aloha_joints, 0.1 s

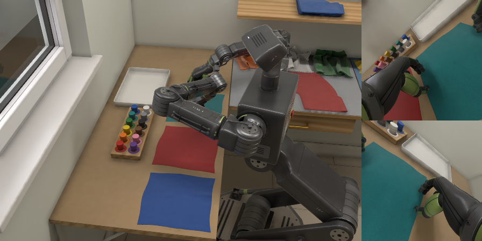R joints 89 86 -92 133 -115 58 -137, 395 -297 33, 0 3 -100, 98 19 0, 42, tips 15 19 124, 24 75 125, 7 76 125, -10 40 66, -22 39 59. L joints 99 -3 -98 114 65 -100 128, 347 -90 33, 0 -3 -100, -98 -19 1, 41, tips 15 -19 124, 24 -75 125, 7 -75 125, -10 -40 66, -21 -39 60. Torso joints 221. Base. Camera -163 1258 1141, 31 -72 -62, -92 -38 -1
[1.725, -0.059, -1.710, 1.992, 1.132, -1.744, 2.236, 0.43, 0.015, -0.019, 0.124, 0.024, -0.075, 0.125, 0.007, -0.075, 0.125, -0.010, -0.040, 0.066, -0.021, -0.039, 0.060, 1.558, 1.510, -1.601, 2.322, -2.005, 1.011, -2.385, 0.44, 0.015, 0.019, 0.124, 0.024, 0.075, 0.125, 0.007, 0.076, 0.125, -0.010, 0.040, 0.066, -0.022, 0.039, 0.059, 0.221, 0.000, 0.000, 0.000]

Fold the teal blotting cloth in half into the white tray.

[1.671, -0.061, -1.714, 1.986, 1.082, -1.764, 2.230, 0.43, 0.015, -0.019, 0.124, 0.024, -0.075, 0.125, 0.007, -0.076, 0.125, -0.010, -0.040, 0.066, -0.021, -0.039, 0.059, 1.531, 1.505, -1.624, 2.321, -2.053, 0.980, -2.363, 0.44, 0.015, 0.019, 0.124, 0.024, 0.075, 0.125, 0.007, 0.076, 0.125, -0.010, 0.041, 0.065, -0.021, 0.039, 0.059, 0.222, 0.000, 0.000, 0.000]
